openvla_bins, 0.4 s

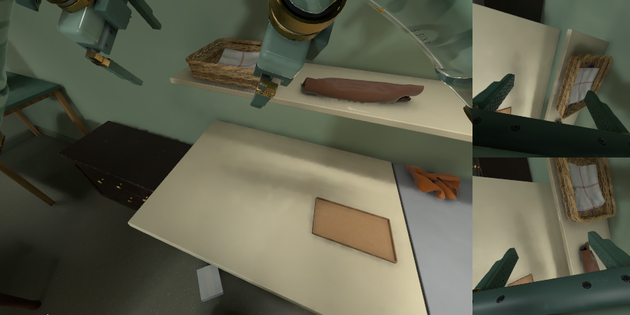R 53 -150 312, -8 1 100, 29 -96 3, 110. L -183 -210 366, 25 11 96, 30 -95 3, 110. Base. Head 6 46. Camera 1405, 0 -70 -72

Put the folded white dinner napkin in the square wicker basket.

done
